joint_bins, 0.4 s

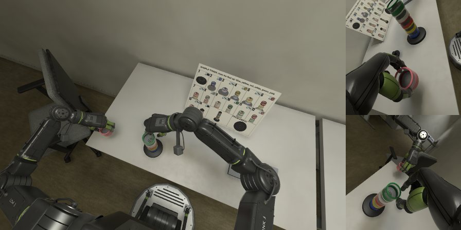R joints 74 11 -69 92 94 -65 -26, 395 139 249, -3 16 -99, -18 97 16, 10, tips 15 29 124, 15 64 125, 6 44 69, -10 40 62, -21 40 57. L joints -12 66 15 99 100 -77 -64, 364 424 116, 1 1 -100, -45 89 0, 49, tips 15 -16 124, 24 -81 125, 6 -80 125, -10 -41 62, -21 -40 56. Torso joints 461. Base. Camera 224 -10 877, 41 15 -90, 35 -94 0

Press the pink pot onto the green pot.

121 181 130 168 100 137 177 28 128 128 128 128 128 128 128 128 131 128 128 130 128 128 129 195 151 80 157 152 112 154 93 127 137 133 129 123 130 128 123 131 128 127 126 128 128 126 127 128 128 128
